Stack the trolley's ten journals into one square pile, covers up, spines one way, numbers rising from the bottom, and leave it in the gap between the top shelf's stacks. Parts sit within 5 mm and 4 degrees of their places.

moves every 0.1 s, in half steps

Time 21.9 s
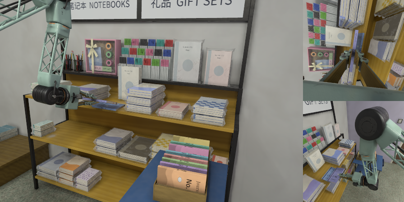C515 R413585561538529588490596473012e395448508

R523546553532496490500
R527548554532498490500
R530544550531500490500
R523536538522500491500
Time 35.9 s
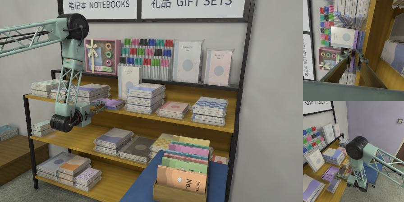C515 R422598580537497593501600502012e403484520

R504504509500500500510
R501502504502500499508
R501502502
hold
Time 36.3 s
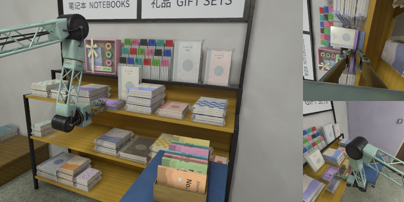C515 R423598581537497593501600503020e403485521

hold
hold
R496500489
R490500474
R487502451499502503500
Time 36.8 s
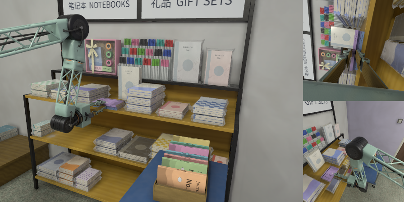C515 R422598579538497593501600503021e403485521

R494502436499504509500
R530500428499510524500
R569498430497516542500
R594496433496522551500
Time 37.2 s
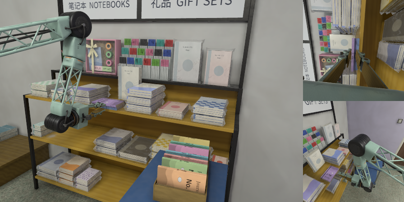C515 R427598565543505590485599502021e409480515

R600496431495526553500
R600496431496530555500
R599496429497532557500
R596498432498536555500
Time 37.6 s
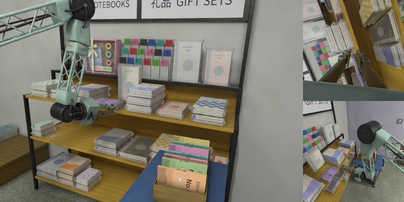C515 R447598551554524581450586508021e417462499

R596498432498538555500
R594498433498538555500
R593496431498540555500
R590498433497542553500
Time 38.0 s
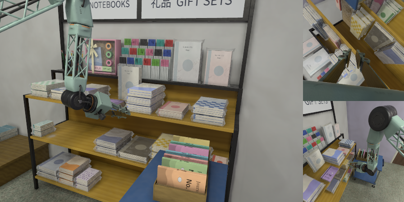C515 R467598538560543568426562526021e419443483

R588498434499542552500
R588498434500544549500
R588498434500544549500
R583500438499546548500
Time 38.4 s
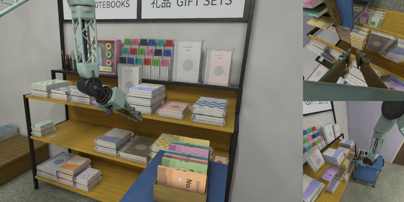C515 R485598524559562552420533550021e419429468

R586500434498548546500
R581500438500548543500
R583498438500550543500
R582502436500550543500
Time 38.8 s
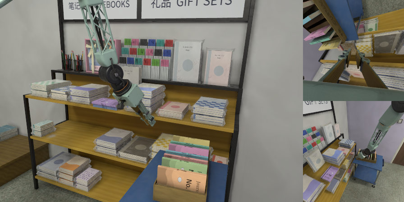C515 R502598511551579535435508575021e421423456

R583504438499550541500
R582504436498550539500
R582506436497550537500
R583506431499550537500
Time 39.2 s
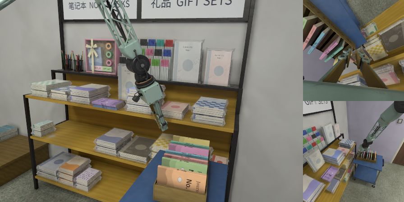C515 R516599501537590521460495592021e428426449

R587508425497552536500
R580508435494552534500
R579508437491552531500
R576510440490548530500
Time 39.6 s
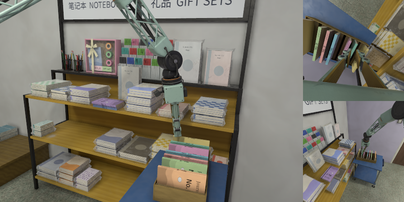C515 R535600485514599508503492600021e442438443

R565510447491544525500
R549508460492532518500
R531508475494520511500
R513504490
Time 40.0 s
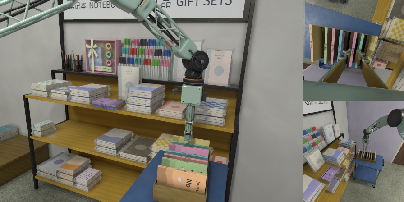C515 R546601476499600501528499596021e453453440

R504504499497502499500
hold
R500502500
R500502500499500498500
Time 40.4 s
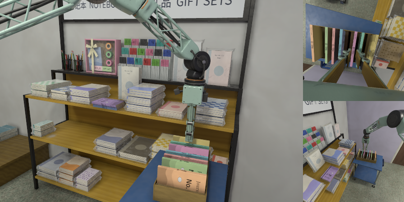C515 R546601476499600500529500596021e453454440

hold
R500506500
R500516500
R500532500
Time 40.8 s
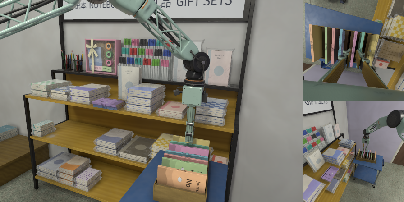C515 R546602476500600500529500596021e453454440

R500546500
R502550499
R502540499
R500522500
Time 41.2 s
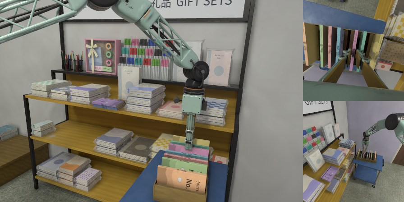C515 R546612476499600500529500596021e456460441

hold
hold
R500500500
R500502500500500500479
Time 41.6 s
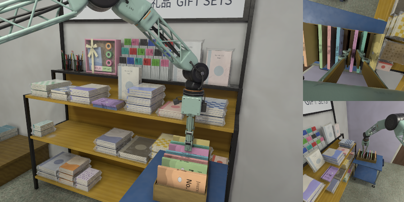C515 R546612476500600500529500596021e456460441

hold
hold
hold
hold
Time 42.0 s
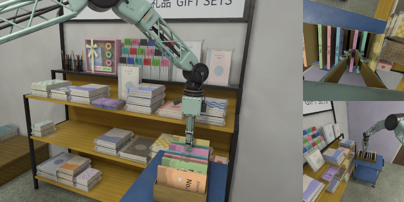C515 R546613476500600500529500596012e456460441

hold
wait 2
R501486502
R501468502
R500436500
